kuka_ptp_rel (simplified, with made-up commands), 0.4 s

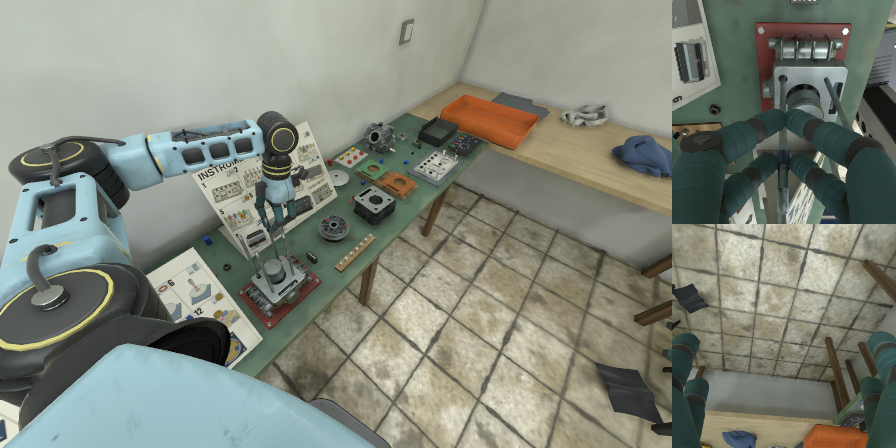R joints -14 92 32 128 90 -88 -51, 419 -340 1137, 34 0 -94, 0 100 0, 112, tips 19 -66 131, 19 66 131, -19 66 131, -19 -66 131. L joints 80 76 -84 106 91 -99 108, 389 380 1004, -24 4 -97, -20 -98 1, 0, tips 19 7 130, 19 -6 130, -19 -12 131, -19 12 131. Torso joints 766. Base. Head 31 49. Camera 119 41 1464, 56 34 -75, 52 -85 0

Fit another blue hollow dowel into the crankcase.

R: PTP_REL {A1 0.07, A2 -0.10, A3 0.06, A4 0.05, A5 0.00, A6 -0.14, A7 0.00}
L: PTP_REL {A1 -4.80, A2 -2.92, A3 -3.29, A4 -3.72, A5 -2.99, A6 6.12, A7 -0.72}
